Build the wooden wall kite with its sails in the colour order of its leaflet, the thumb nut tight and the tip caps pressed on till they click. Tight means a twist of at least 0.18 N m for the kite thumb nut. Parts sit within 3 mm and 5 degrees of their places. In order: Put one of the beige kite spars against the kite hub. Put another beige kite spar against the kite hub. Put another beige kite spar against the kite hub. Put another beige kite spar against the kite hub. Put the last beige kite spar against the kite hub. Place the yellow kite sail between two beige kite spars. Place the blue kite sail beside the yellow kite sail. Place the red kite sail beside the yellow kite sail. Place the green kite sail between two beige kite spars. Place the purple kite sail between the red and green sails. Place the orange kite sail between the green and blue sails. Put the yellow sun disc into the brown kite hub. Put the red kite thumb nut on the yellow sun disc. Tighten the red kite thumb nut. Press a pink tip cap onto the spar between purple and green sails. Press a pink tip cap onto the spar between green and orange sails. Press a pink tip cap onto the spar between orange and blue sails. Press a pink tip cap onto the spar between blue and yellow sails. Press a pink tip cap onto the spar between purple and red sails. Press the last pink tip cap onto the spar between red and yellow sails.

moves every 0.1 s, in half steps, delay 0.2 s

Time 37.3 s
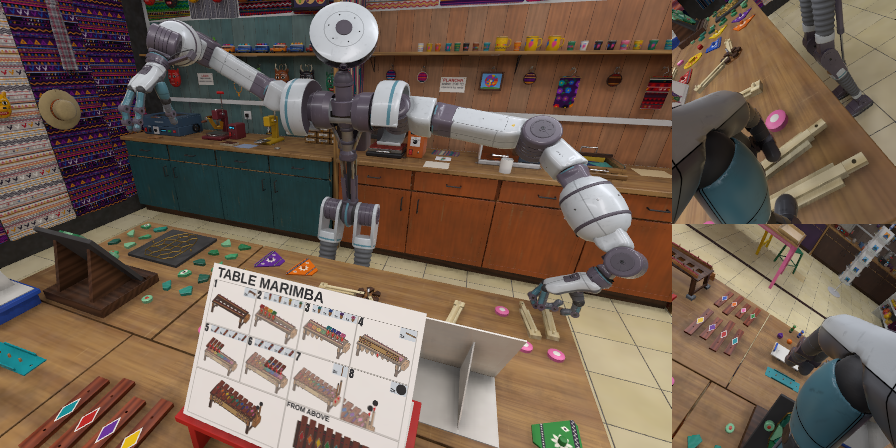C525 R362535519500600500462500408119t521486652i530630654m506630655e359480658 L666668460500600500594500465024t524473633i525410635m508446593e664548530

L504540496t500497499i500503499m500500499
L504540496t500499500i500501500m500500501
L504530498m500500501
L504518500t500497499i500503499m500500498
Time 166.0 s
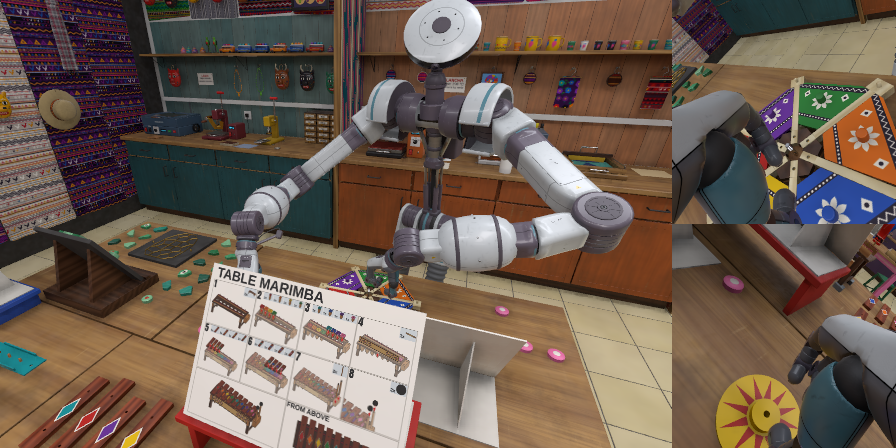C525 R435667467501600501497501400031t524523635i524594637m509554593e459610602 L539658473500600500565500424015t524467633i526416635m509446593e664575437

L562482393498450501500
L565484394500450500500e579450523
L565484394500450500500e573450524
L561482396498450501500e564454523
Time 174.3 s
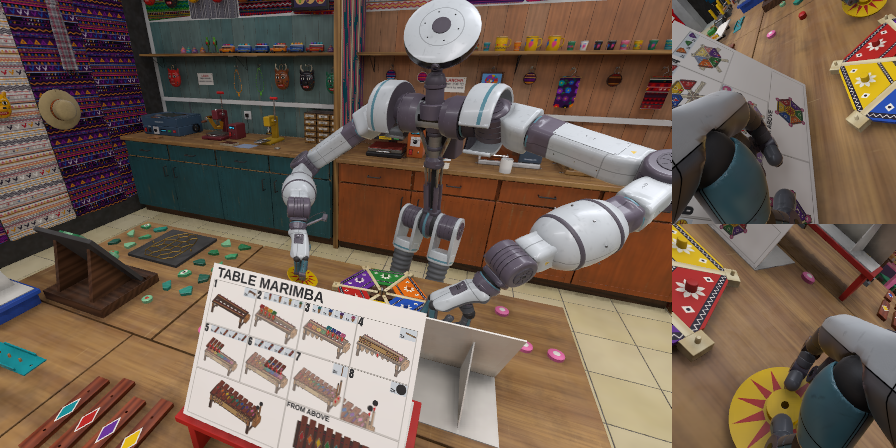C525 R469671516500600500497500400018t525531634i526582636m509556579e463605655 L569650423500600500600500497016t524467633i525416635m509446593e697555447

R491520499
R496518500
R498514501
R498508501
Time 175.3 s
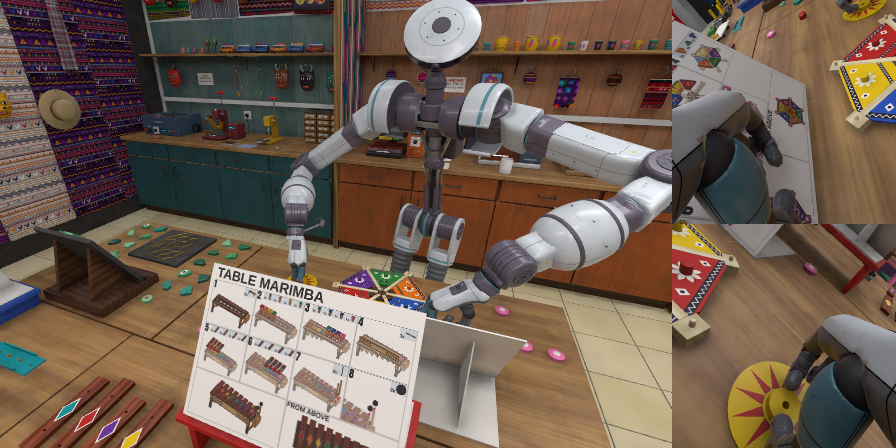C525 R468676516500600500497500400018t525531634i526582636m509556579e464607654 L569650424500600500600500497016t524467633i526416635m509446593e697555447

L473514575500472500500
Rt500498500i500501500 L469516582500468500500e496536506
R500500500i500502500 L467516587498466501500
Rt500497500i499504500 L463518595498462501500
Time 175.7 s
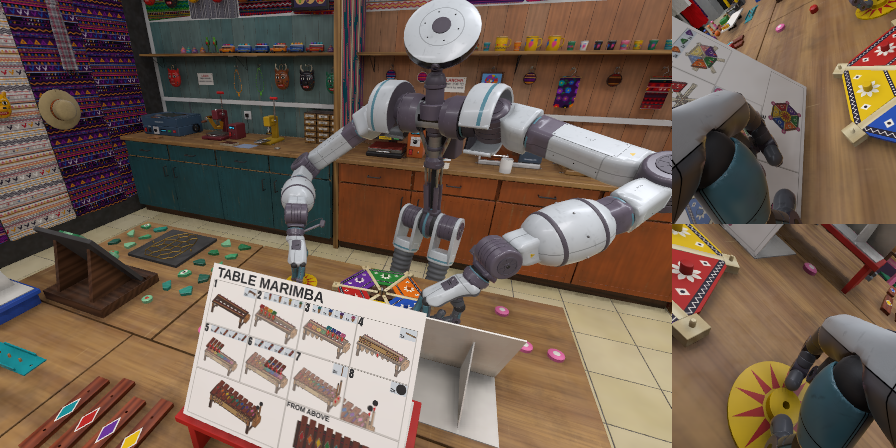C525 R468677516500600500497500400019t525531634i526583636m509556579e464607654 L565653435500600500599500513016t524467633i526416635m509446593e696559447

Rt500494500i499508500m500499504 L459520601498460501500
Rt499492504i499509501m500498509 L456522611498456501500
Rt499495503i499507502m500498509 L452522616498454501500
R498502501t499498500i499503501m500499508 L452524621498452501500e418626514
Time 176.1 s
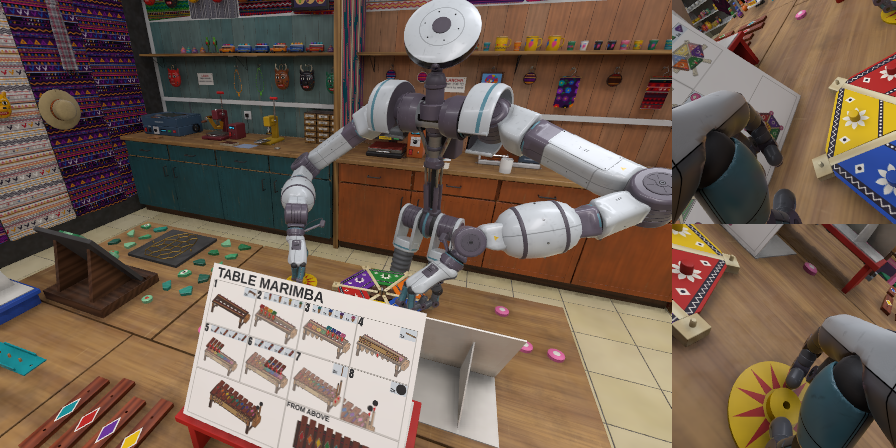C525 R468676516500600500497500400027t525525634i525589636m509555581e464607654 L557657455500600500592500540016t524467633i526416635m509446593e690574448

R498504501t499500499m499500505 L454526620498452501500e403636526
R496506500m499500504 L457526617497454499500e393640540
R497506499 L459526612499458498500e392636554
L467524587499466498500e410606551
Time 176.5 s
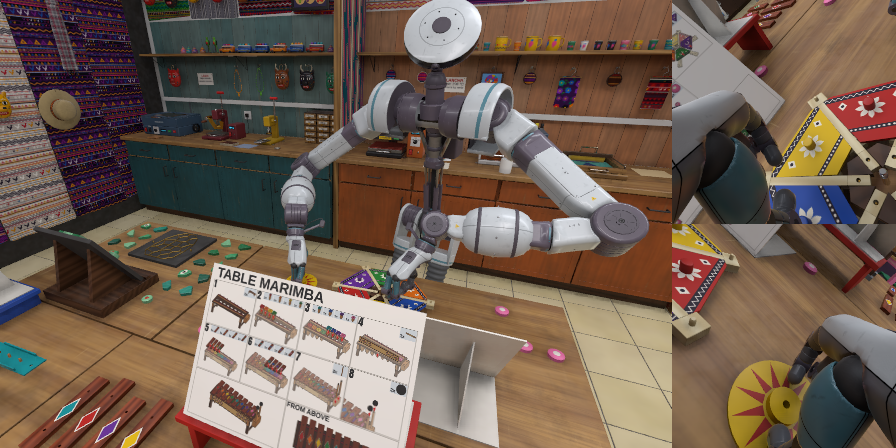C525 R467677516500600500497500400031t524522636i524594637m508554591e464607654 L547662480499600501573500569016t524467633i526416635m509446593e672601453

R500502500 L480522559499478496500
L490514530497490497500
hold
hold
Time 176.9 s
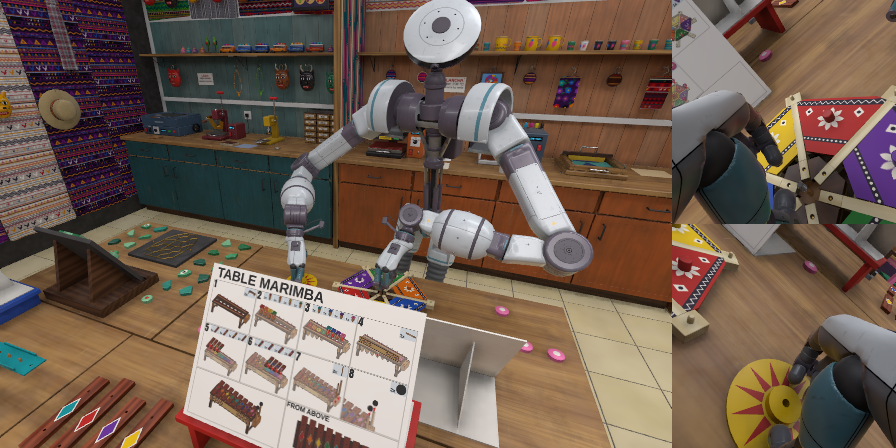C525 R467677516500600500497500400031t523522636i524594637m508554593e464607654 L541666496499600500556500583016t524467633i526416635m509446593e659617462

hold
Ri500501501 L496512501
L493524503
L494530502
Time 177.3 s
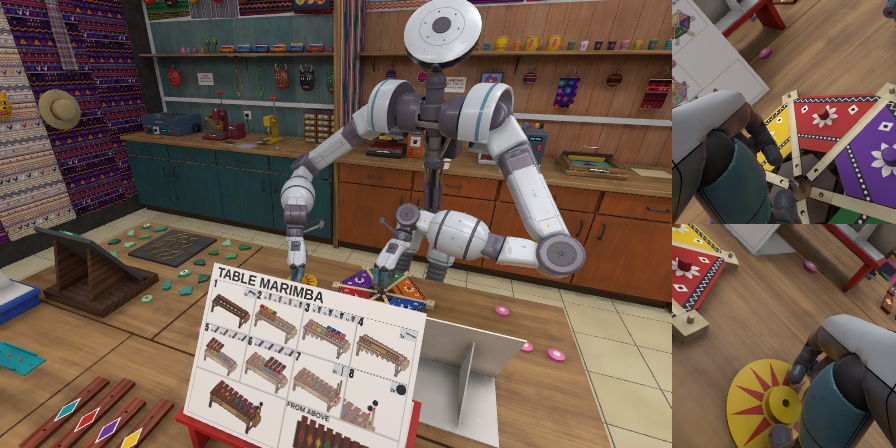C525 R467677516500600500497500400031t523522636i524593637m508554593e464607654 L541667496500600499556501583016t524467633i526416635m509446593e658618462

L498526501
L500516500
hold
hold
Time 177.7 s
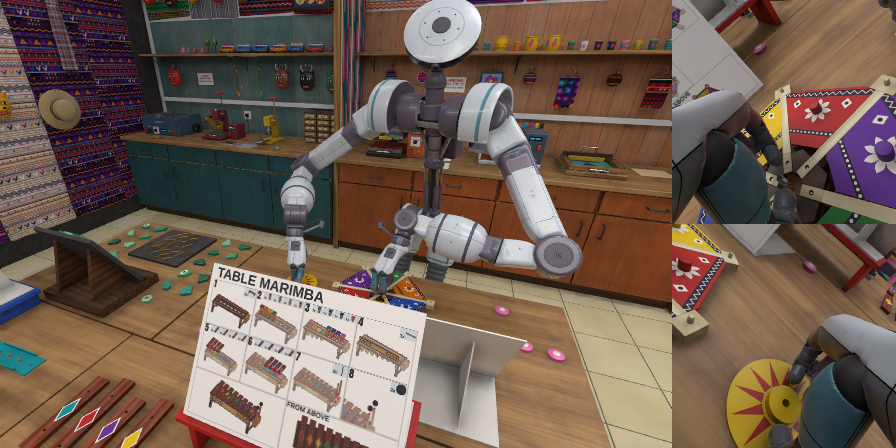C525 R467677516500600500497500400031t523522636i524594637m508554593e464607654 L540672497500600499556500583016t524467633i526416635m509446593e658620464

hold
hold
L501500497
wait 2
Ri499501501
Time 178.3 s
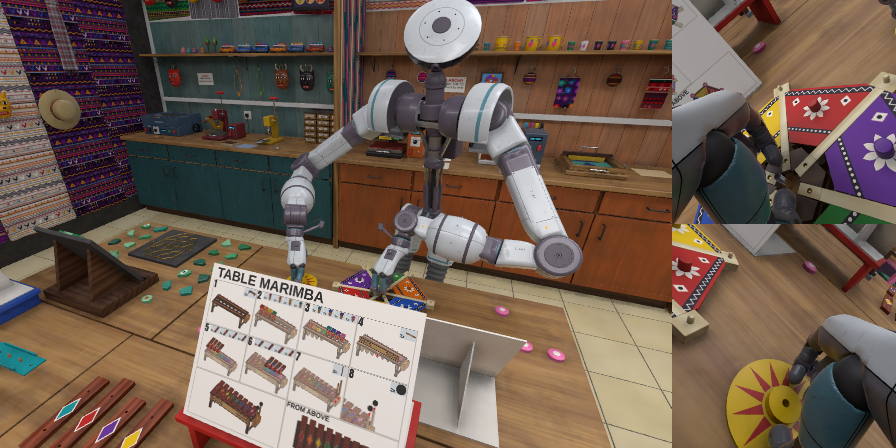C525 R467677516500600500497500400031t523522636i524593638m508554593e464607654 L541672496500600499556501583016t524467633i526416635m509446593e659619464

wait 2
Lt500497500i500503500
Ri499502500 Lt500495500i501505500
hold
Li501505500
Li500505500
R500502500 Lt500499500i500505500
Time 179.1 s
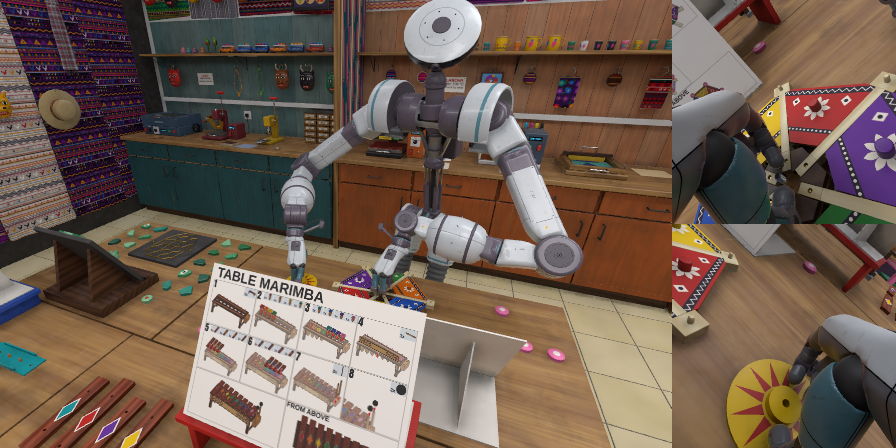C525 R467677516500600500497500400032t523522636i524594637m508554593e464607654 L541672496500600499556501583009t524463634i526421635m509446593e659619464

Lt500498500i500505500
Lt500496500i501505500
Lt500496500i501505500
Lt500496499i501505500
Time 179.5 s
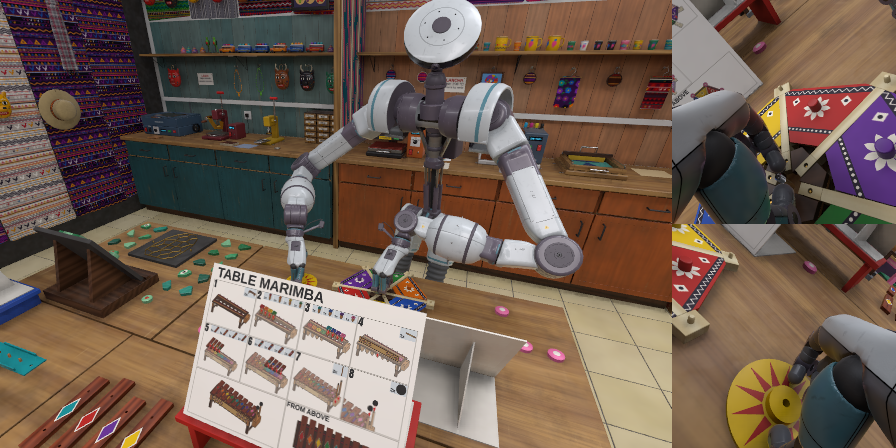C525 R467677516500600500497500400032t523522636i524594637m508554593e464607654 L541672496500600499556501583004t524461634i527427635m509446593e659619464

Lt500496499i500505500
Lt500496500i500499500
Lt500501500i500501499
Lt500499499i500503498m500500499
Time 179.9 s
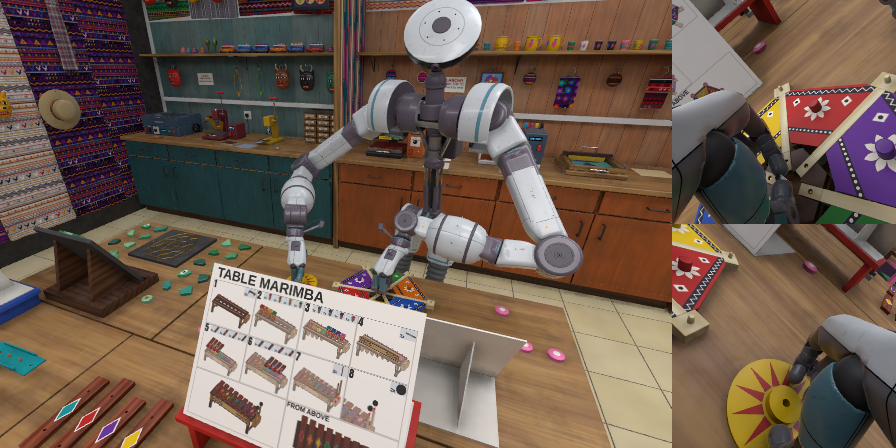C525 R467677516500600500497500400032t523522636i524594637m508554593e464607654 L540672496500600499556501583000t524456633i527432636m509446593e658619464

Lt501497498i501507497m500500496
Lt501494497i501507497
L497500499m500500496
L495500498m500500496
L489500493m500500496
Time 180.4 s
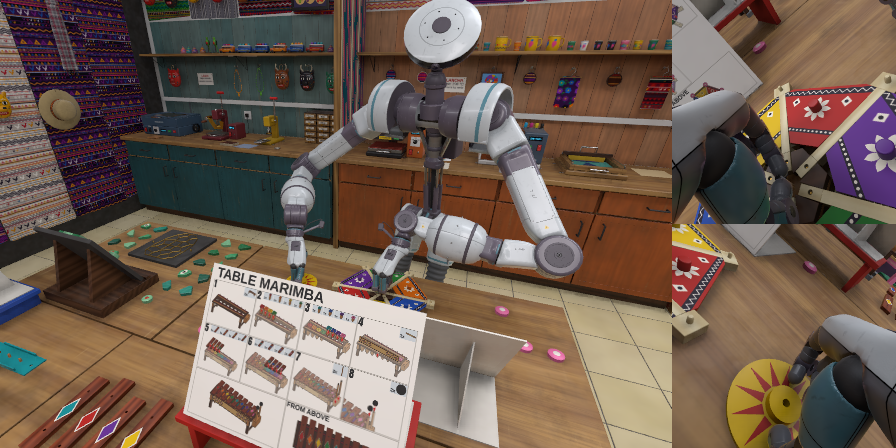C525 R467677516500600500497500400032t523522636i524594637m508554593e464607654 L541672496500600499556501583000t524456633i528433635m509446589e658619464

L483500489m500500496
L481500488m500500496
Ri499500501 L481500490e485498493
L487500494502492499500m500500496e482504498
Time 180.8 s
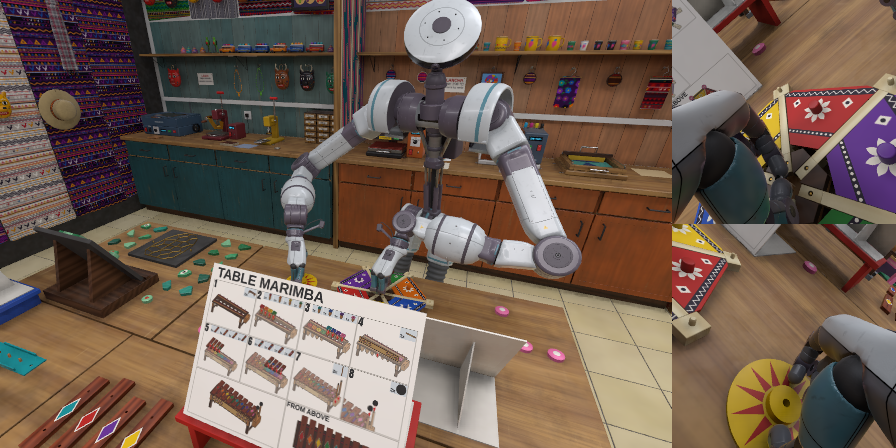C525 R467677516500600500497500400032t523522636i524594637m508554593e464607654 L538672495500600499556501583000t524456633i528433635m509445584e656620464

L495500498500480500500e479518512
L500500500500470500500
L501500502500466500500t501494498m500499499
L501500502500474500500
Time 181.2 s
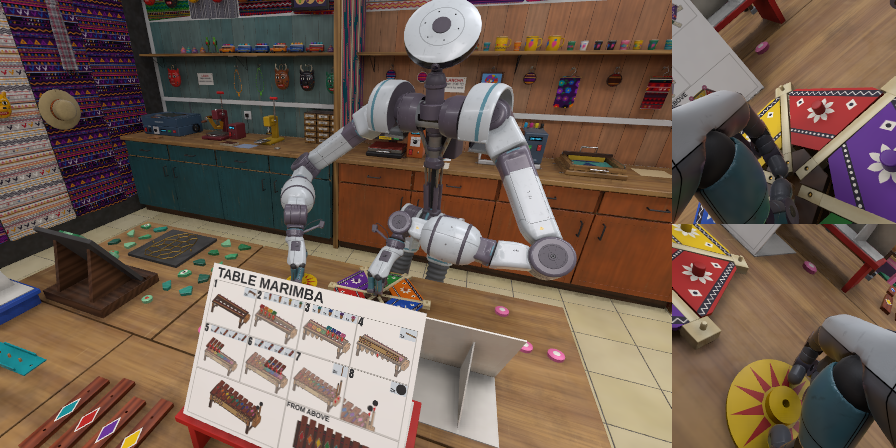C525 R467677516500600500497500400031t523522636i524594638m508554593e464607654 L536672494500600500548500588000t524456633i528433635m509445580e652623466

L501500502499486498500
Lt501495498i501505498
Lt501497499i500503499
Ri500501500 Li500502499m500500501
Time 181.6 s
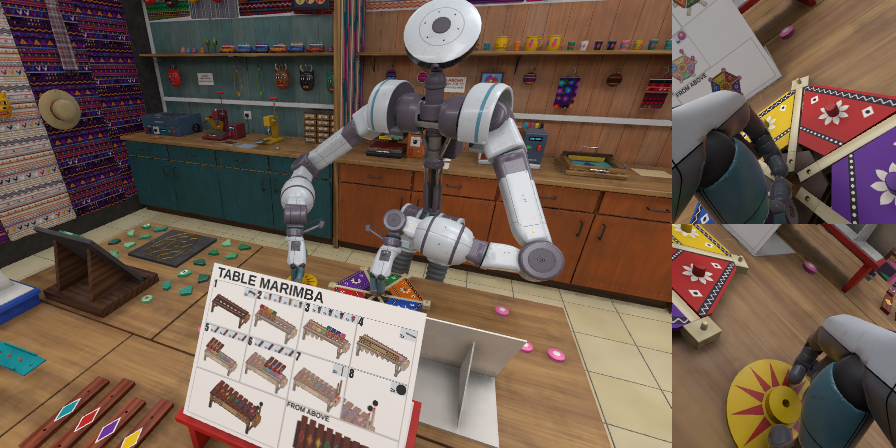C525 R467677516500600500497500400032t523522636i524594638m508554593e464607654 L536672494500600500534500594000t524456633i528433635m509444579e650627469

L500500500500498500500m500500502
L500500500500492500500t501497499m500501503
L500500500500488500500
L500500500500486500500
L500500500500488500500
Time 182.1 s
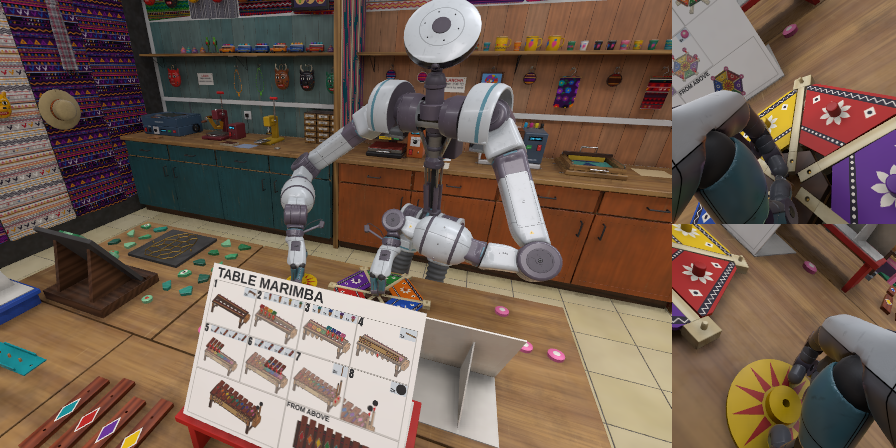C525 R467677516500600500497500400032t523522636i524594637m508554593e464607654 L536672494500600500531500595000t523457633i528433635m509445581e649628471

hold
hold
L500500500500494500500e492502501
L501500502500488500500e488506507
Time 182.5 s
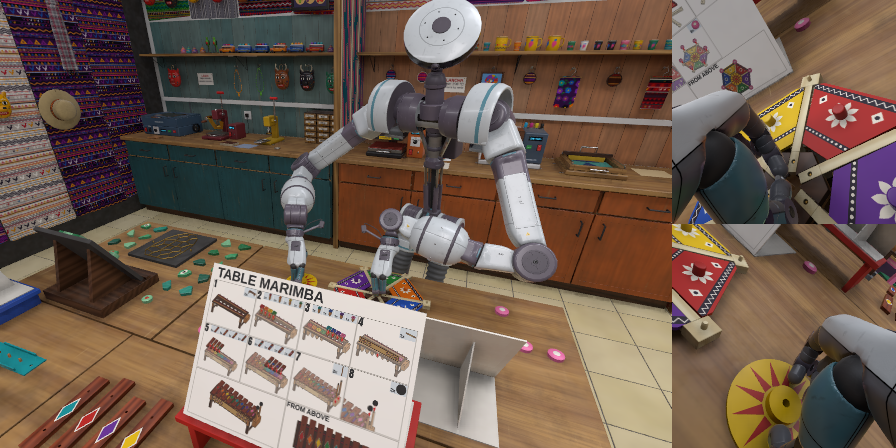C525 R467677516500600500497500400032t523522636i524594637m508554593e464607654 L536672494500600500525500597000t523457633i528433635m509445582e648629472

L501500502500486500500
L501500502500486500500
hold
L500500500499496498500t502497499i501503499
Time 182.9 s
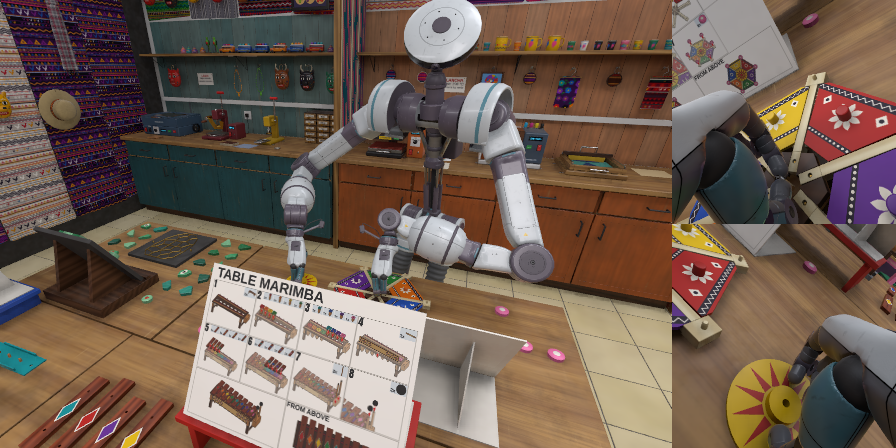C525 R467677516500600500497500400032t523522636i524594637m508554593e464607654 L536672494500600500517500599000t523457633i527433635m509445582e646631474

hold
hold
L498502501500494500500i500503498m500499499
L498500501500488500500t501496498
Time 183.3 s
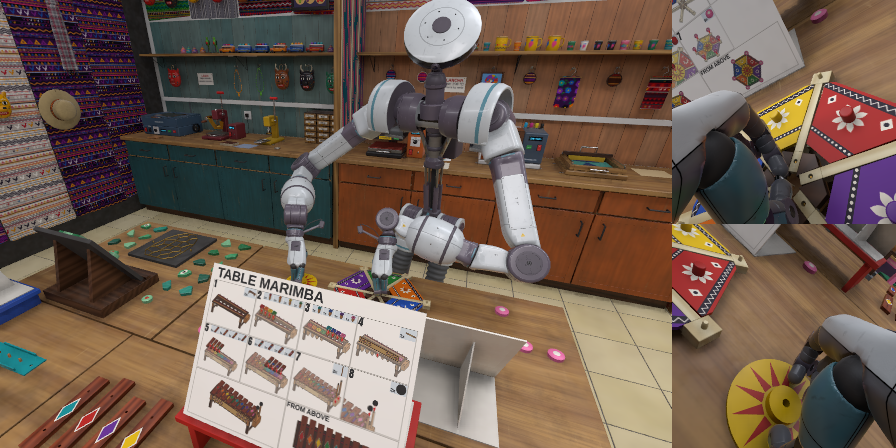C525 R467677516500600500497500400032t523522636i524594637m508554593e464607654 L536672494500600500514500599000t524457633i528433636m509445582e645632475

Ri499500501 L500500500500486500500i500504498
L500502500500488500500m500500498e497518525
L501500502500492500500
L501500502
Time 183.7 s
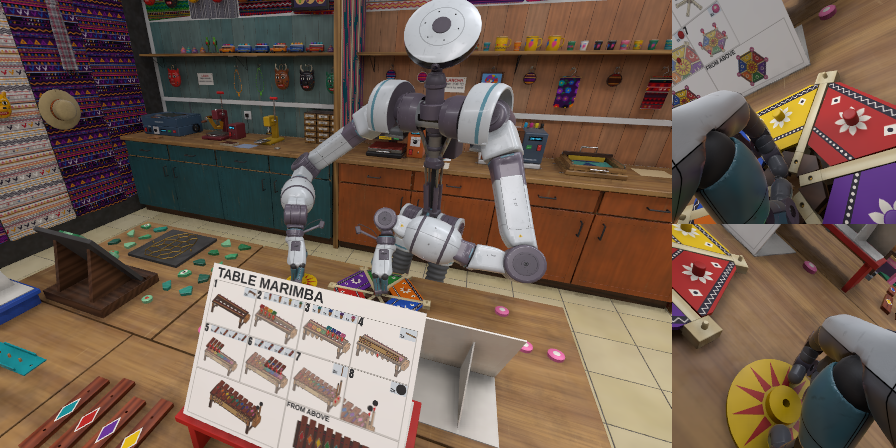C525 R467677516500600500497500400032t523522636i524594637m508554593e464607654 L536672494500600500506500600000t524456633i528433635m509444581e643634478

hold
Lt501495498
hold
L502500499
L503500501
L504500500
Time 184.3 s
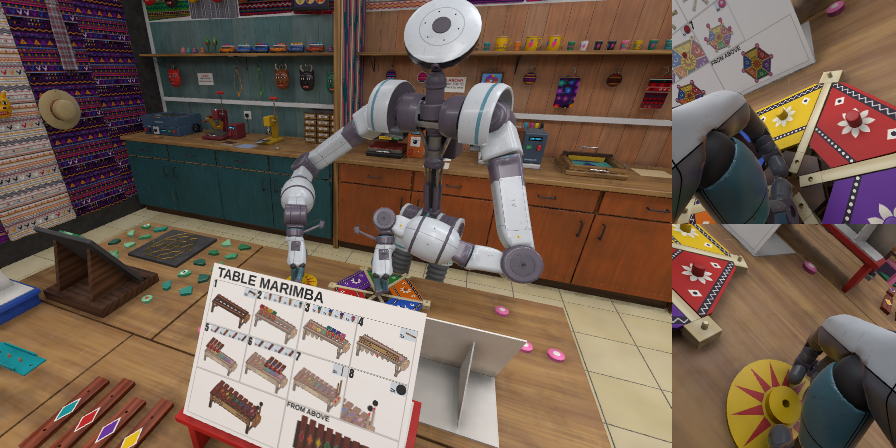C525 R467677516500600500497500400031t523522636i524594638m508554593e464607654 L536672494500600500504500600000t524456633i528433636m509445579e643635479

L501500502e504508511
L492496507501498502500e508540567
Ri500501500 L492496507501494502500e516572633
Ri500501500 L505502502500488500500i501505497m500499499e519572657
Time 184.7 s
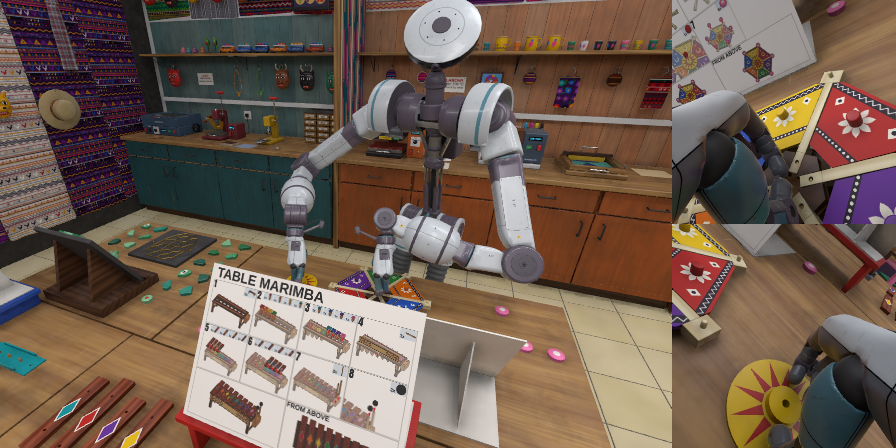C525 R467677516500600500497500400031t523522636i524594638m508554593e464607654 L537672494500600500504500600000t524456633i527433636m509445579e644638485

L512504498497484499500t501494498i501506497e508546617
L507500497496486500500e497522565
L501502497497492499500
L502502499
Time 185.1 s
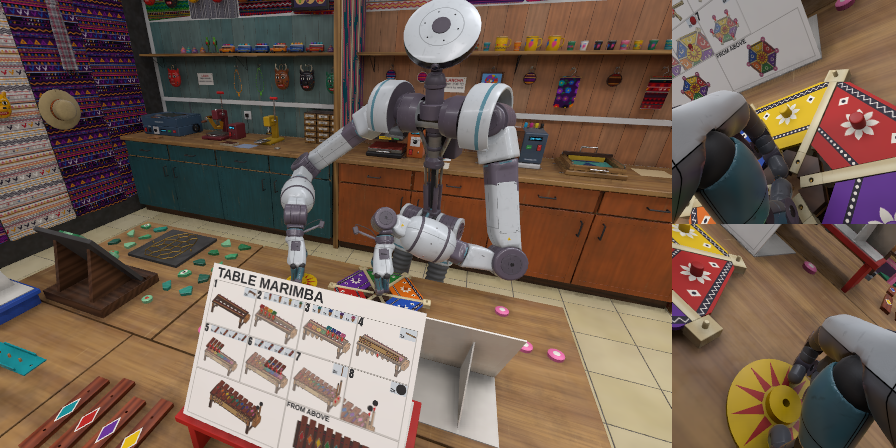C525 R467677516500600500497500400032t523522636i524594637m508554593e464607654 L537672495500600501495499600000t524456633i528433636m509444578e646649509

hold
hold
hold
Le500504511
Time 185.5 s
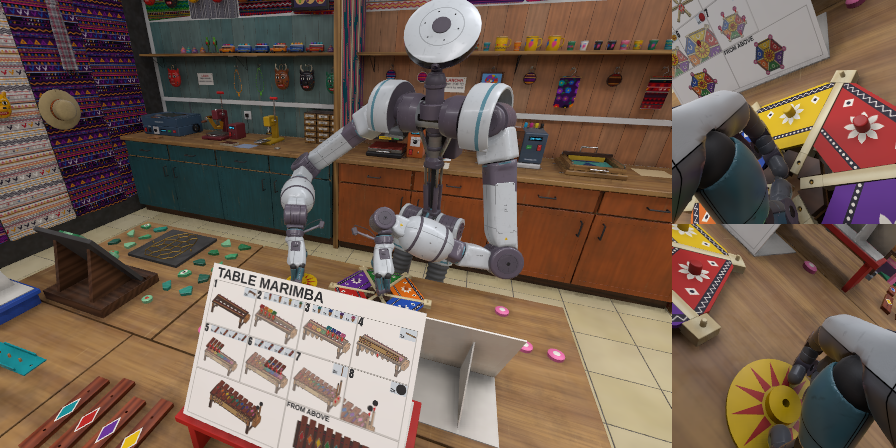C525 R467677516500600500497500400031t523522636i524593637m508554593e464607654 L537672495500600500493500600000t524456633i528434636m509444578e646649509

L498500501e500508522
Le499508526
L498502501500498500500e498508529
L498502501500492500500e493510537
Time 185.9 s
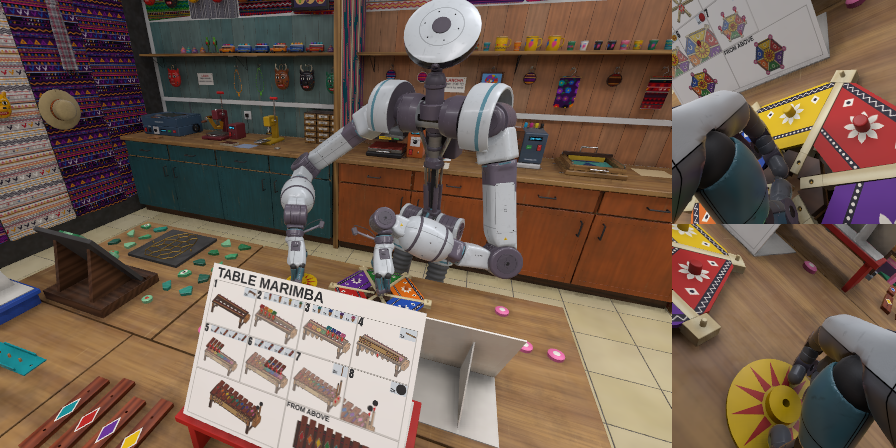C525 R467677516500600500497500400031t523522636i524594637m508554593e464607654 L537672495500600500493500600000t524456633i528433636m509444578e646650513

L498500501500486500500e484514549
L499500503500482500500e478518566
Ri499501501 L501502502500482500500e476518578
L501502502500488500500
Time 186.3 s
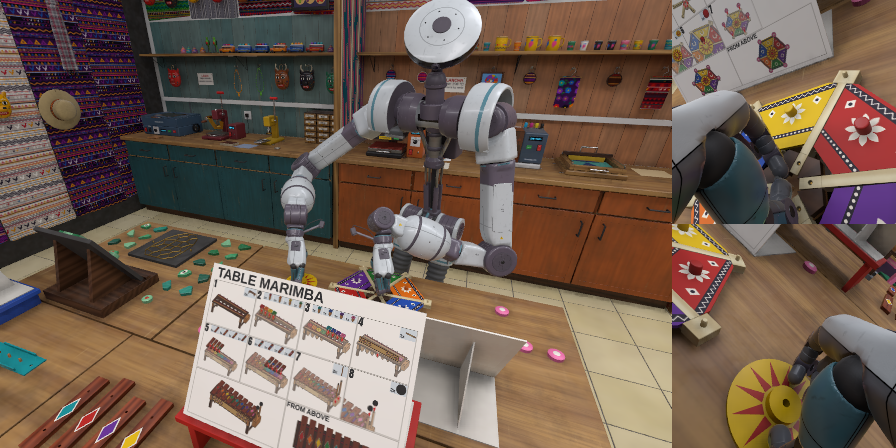C525 R467677516500600500497500400031t523522636i524594637m508554593e464607654 L537672495500600500486500599000t524456633i528433636m509444578e643653523

hold
hold
Rt501502497i500499498 Lt502495498i501504497
Rt501505497i501496497 L500500500t500498499i500501499
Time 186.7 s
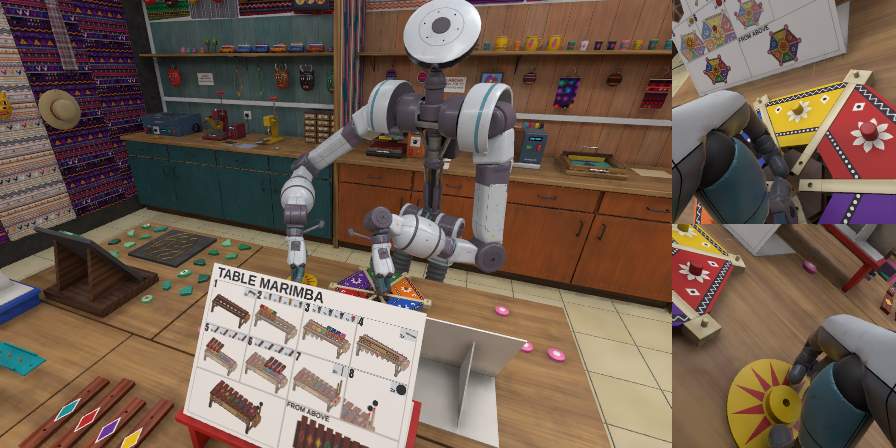C525 R467677516500600500497500400031t523522636i524594638m508554593e464607654 L537672495500600500479500598000t524456633i528433636m509444578e641654529

Lt500501500i500499500
Ri501496499
Rt500502500i501495500 L499498498t500501500i500499500
Rt500503500 Lt501501500i500499500
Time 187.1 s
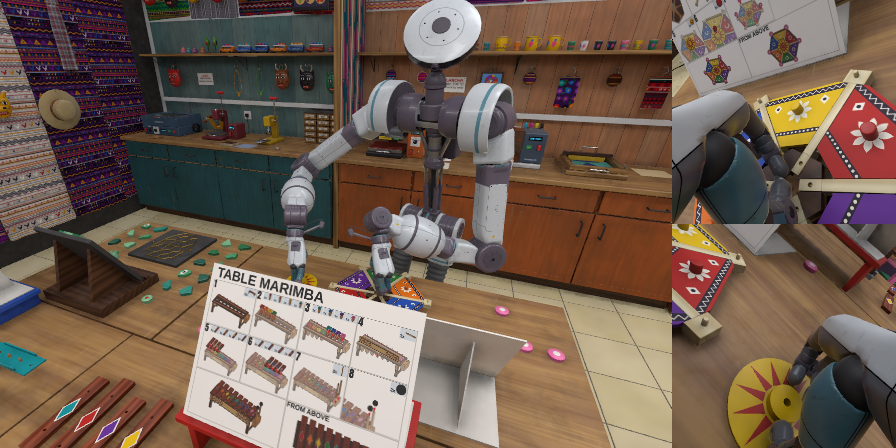C525 R467678516500600500497500400025t524526633i525590635m508554593e464607654 L537672495500600500479500598000t523457633i527432636m509444578e641654529

Rt500504500i500496500 L500496500t500503500i499497500e496500512
Rt500504500i500495500 L500488500t501507500i499492500m500501504e493502522
Rt500503500 L502466499t501510500i499488500m500502509e482504543
Rt500499500i500500501 L511446494500502500500t501510500i499488500m500502509e479506553
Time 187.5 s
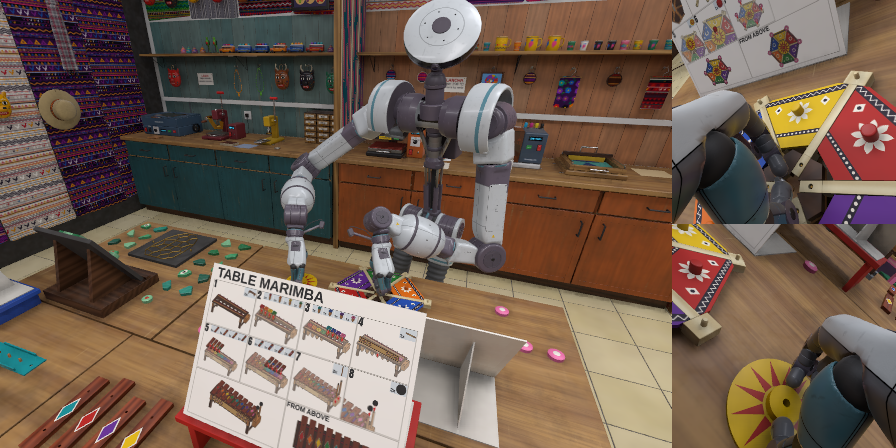C525 R467678516500600500497500400019t524530633i525585635m508554593e464607654 L537671495500600500479500598002t523460633i527430636m509444579e640654531

Rt500501499i500498499m500500499 L535438469499512498500t500505500m499501509e513500517
Rt501505498i501495497m501500496 L564442442499522498500t500501500e557492464
Rt500507498i501493497 L583456419500528500500t500498500m500499504e585488470
R504498499m500500496 L592476414500530500500t500498500e591488508
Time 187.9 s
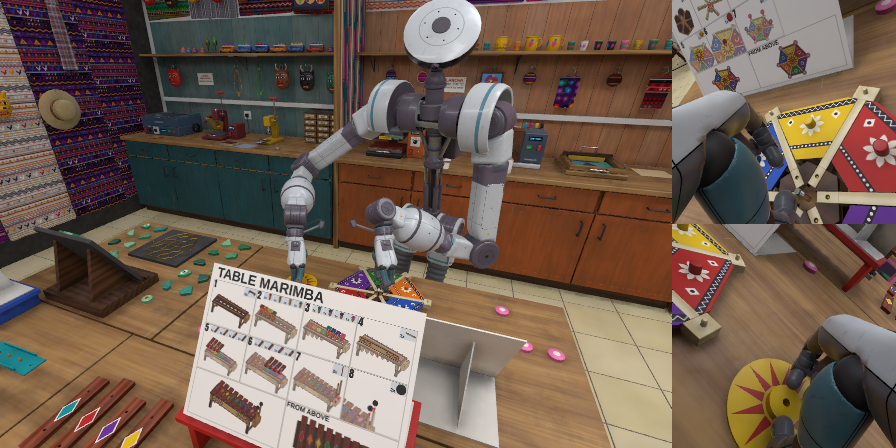C525 R467678516500600500497500400018t524530633i526583635m508554592e464607654 L542660491500600500485500599017t524470633i526417636m509446590e643654534

R502472499t500508498i501492498m500500496 L594486415500530500500m500500501e599484514
R503440501t501508498m500500496 L593490418498530501500
R521412492i502491497m500500496 L593490413498530501500
R549406483m500500496 L596494410500532500500
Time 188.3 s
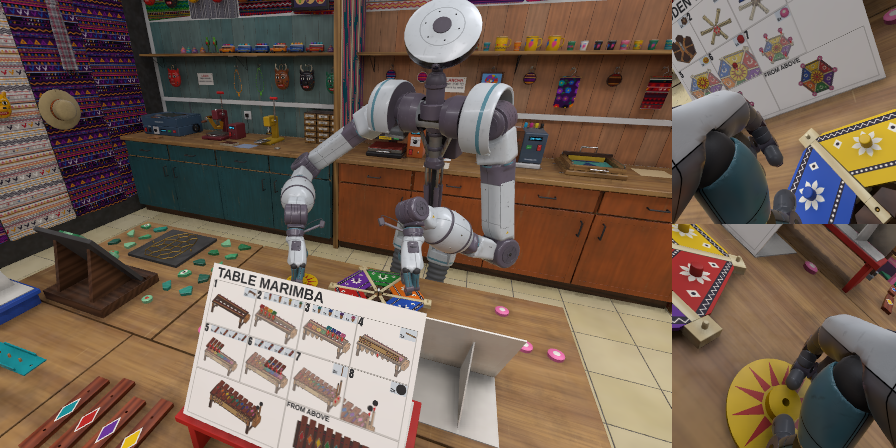C525 R467674516500600500497500400017t524532633i526583635m509554586e463605655 L561655473500600501507499600016t524468633i526417636m509446593e664650533

R584426473 L596494410500532500500e635434449
R609458467m500500497 L595492413499530503500e634422454
R621484465 L594492415499530503500e626414461
R623492462m500501498 L593492413501532502500e618410466
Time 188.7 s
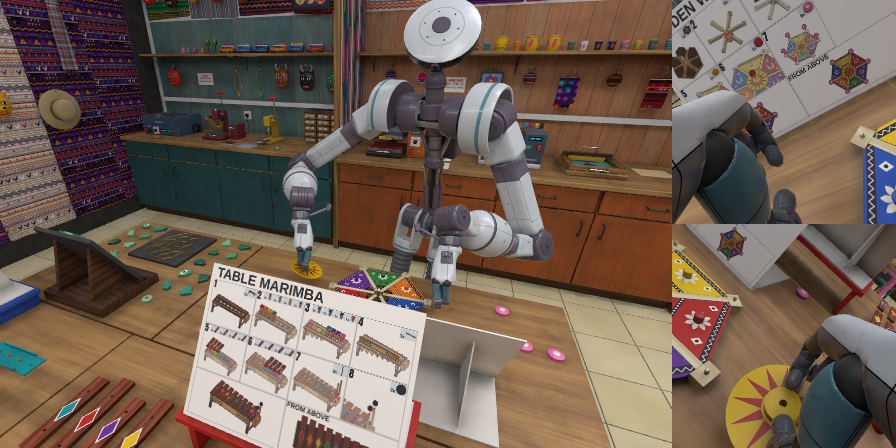C525 R480657512500600500497500400017t524531634i526582635m509554582e463608649 L580653455501600500530500595016t524468633i526417636m508446593e691637522

R624498462 L593492413500532500500e606406470
R624500462 L593494413501530502500
R622500460 L590494417501528502500
R623508464 L584496423501526502500
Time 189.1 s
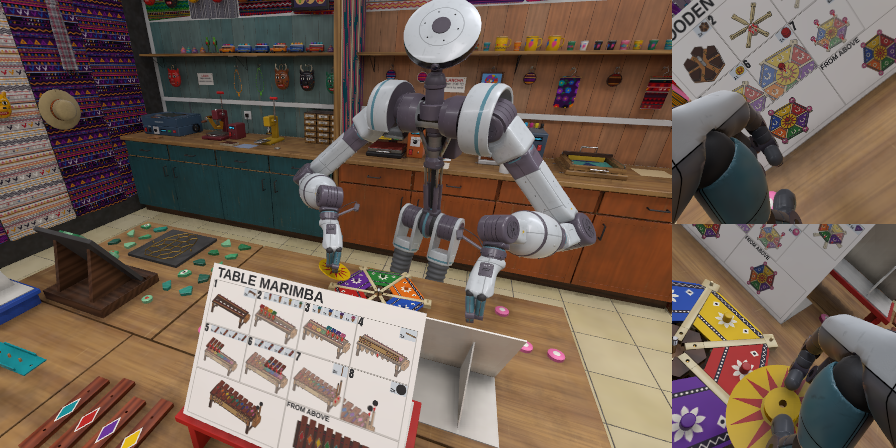C525 R505656504500600500497500400017t524531634i526582635m509555580e472622636 L599651437501600500551500586016t524468633i526417636m508446593e713618514

R615518465 L567494440500520500500
R600530471e558550444 L546496459500514500500
R564542482e541532472 L522500479
R525544493e523516498 L506500493
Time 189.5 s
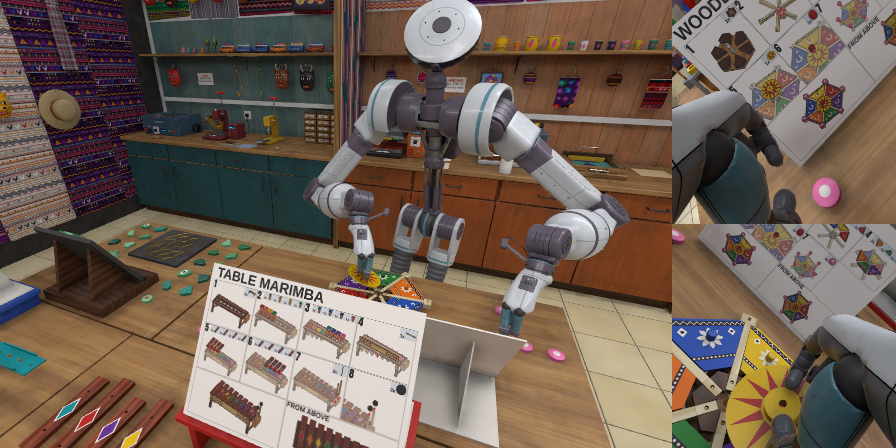C525 R530658496500600500497500400017t524531634i526582635m509555579e484634621 L615650422501600500565500576016t524468633i526417636m508446593e724604510

R504526499e509504507 L498498501498500501500
L499500503
hold
R500500500
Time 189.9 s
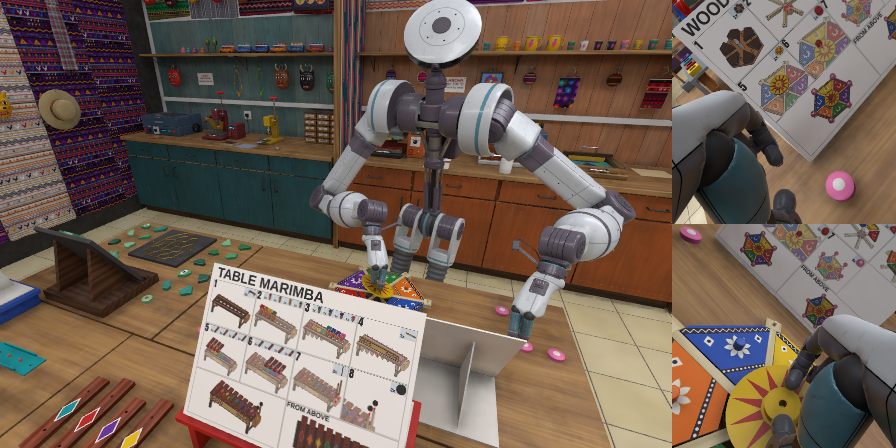C525 R536665495500600500497500400017t524531634i526582635m509555579e487637621 L617650421500600500567500574016t524468633i526417636m508446593e724603511

hold
hold
R498500501502500493500
R498502501503498484500
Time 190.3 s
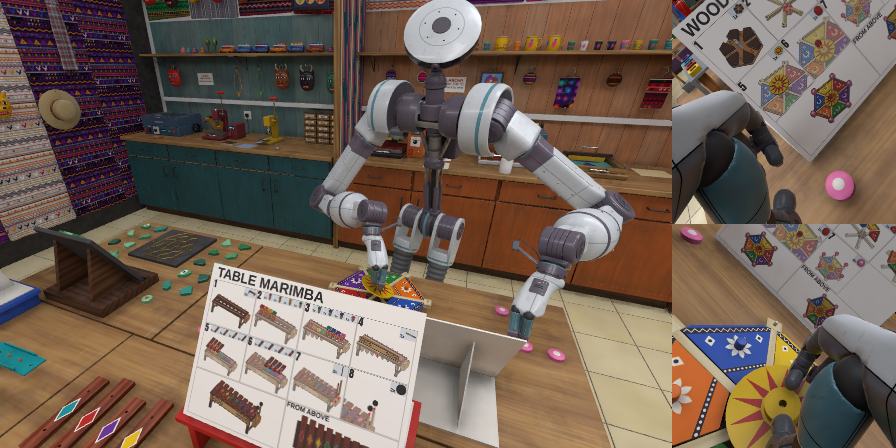C525 R536665494500600500497500400017t524531634i526582635m509555579e487636621 L617650420500600500567500575016t524468633i526417636m508446593e724603511

R496502501502498476500
R496502501501498470500
R496504501502496467500
R496502501502496465500
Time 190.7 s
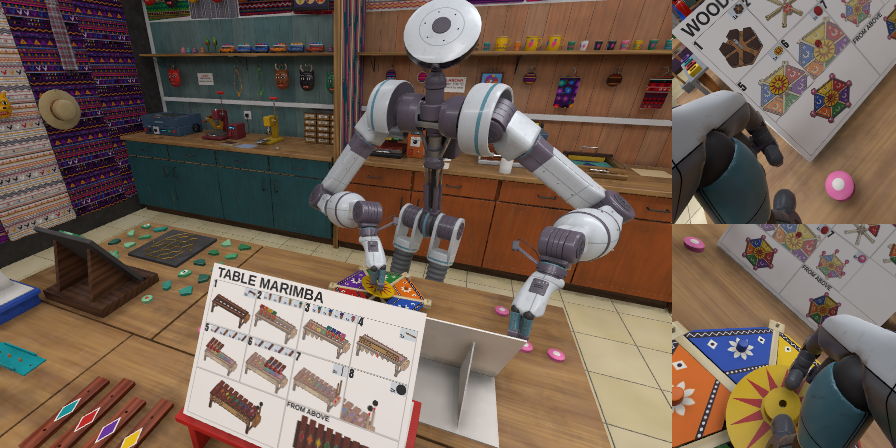C525 R536665495513599501498501400017t524531634i526582635m509555579e485635624 L617650421500600500567500575016t524468633i526417636m508446593e724603511

R496502501503498469500
R498502501502500476500
R497502499501500487500
R500500500
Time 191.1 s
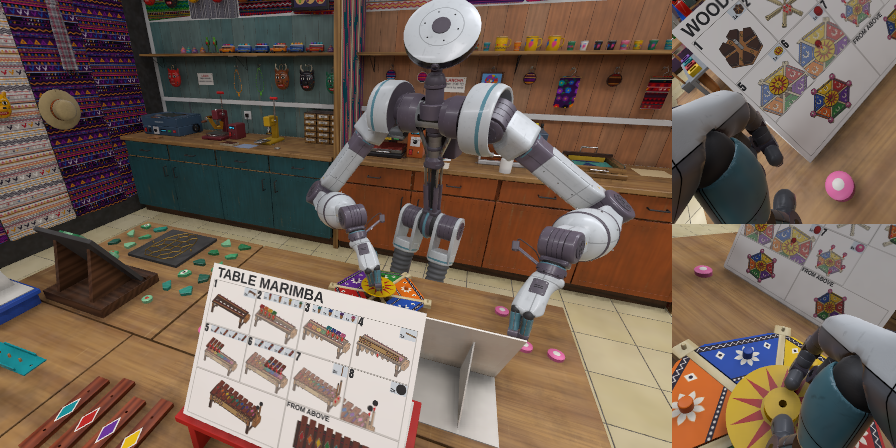C525 R537666495534594504501504400017t524531634i526582635m509555579e483633627 L617650421500600500567500575016t524468633i526417636m508446593e724603511

R500498500499500498500t501509496i500492497m500501499
hold
hold
R501504502499500498500
